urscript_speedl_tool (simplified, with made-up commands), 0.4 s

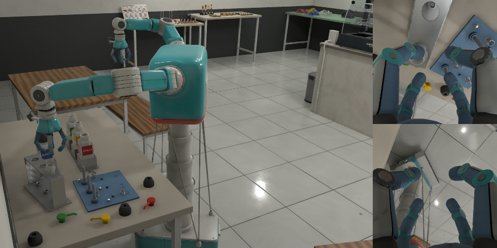R -378 528 2191, 1 100 0, 96 -1 28, 49, tips 0 -31 123, 31 0 123, 0 31 123, -31 0 123. L -472 620 1199, 0 100 -1, -30 1 95, 39, tips 0 26 123, 26 0 124, 0 -27 123, -26 0 123. Base. Camera 825, 1 39 92, 100 -2 0

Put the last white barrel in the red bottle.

right: speedl(in_tool([0.000, 0.000, 0.000, 0.00, 0.00, 0.00]), a=5)
right: rq_move(156)
right: set_thumb([0.000, 0.000, 0.000])
right: set_index([0.000, 0.000, 0.000])
right: set_middle([0.000, 0.000, 0.000])
right: set_ring([0.000, 0.000, 0.000])
left: speedl(in_tool([0.023, -0.077, 0.034, -0.01, 0.00, 0.00]), a=5)
left: rq_move(176)
left: set_thumb([0.000, 0.000, 0.000])
left: set_index([0.000, 0.000, 0.000])
left: set_middle([0.000, 0.000, 0.000])
left: set_ring([0.000, 0.000, 0.000])
set_base([0.000, 0.000, 0.000])
